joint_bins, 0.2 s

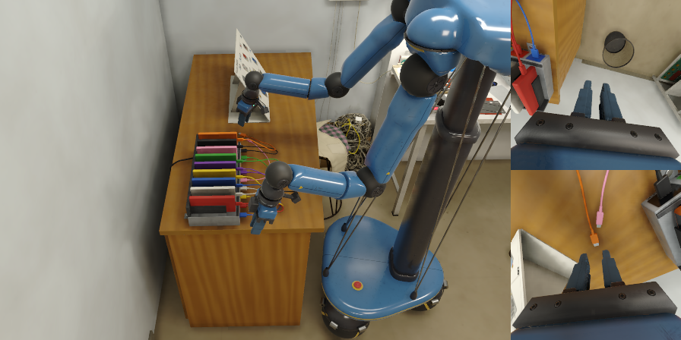R joints -2 26 70 -6 -82 23, 649 -220 834, 24 -10 -96, 36 93 0, 25. L joints 27 7 111 3 -101 -11, 481 408 909, 28 8 -96, -27 96 0, 18. Torso joints 697. Base. Camera 322 1218 1915, 14 -72 -68, -98 -18 -1

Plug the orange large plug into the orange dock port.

128 129 109 129 146 123 67 128 128 128 128 128 128 48 128 128 128 128
